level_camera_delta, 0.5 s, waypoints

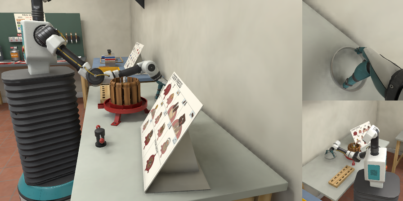R 88 423 1280, 0 100 0, 97 0 22, 96, tips 13 -12 123, 23 122 116, 4 123 122, -10 41 66, -21 39 60. Base. Camera 454, 0 33 94, 100 0 0

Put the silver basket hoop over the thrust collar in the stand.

R480408551500489500500t501479489i501508495m498514492r500500500l500500500 B500500500
